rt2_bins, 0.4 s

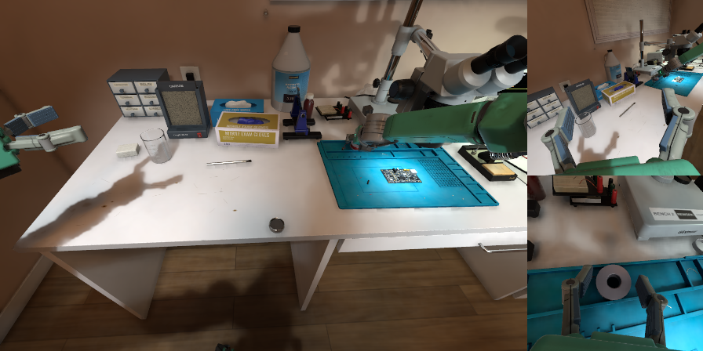R 805 -274 30, 73 -13 -67, -18 -98 0, 67. L 427 375 294, 84 -53 -7, -53 -85 6, 116. Base. Camera 124 10 489, 71 7 -70, 9 -100 0

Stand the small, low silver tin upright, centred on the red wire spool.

0 127 129 131 128 128 128 108 128 128 128 128 128 128 0 128 128 128
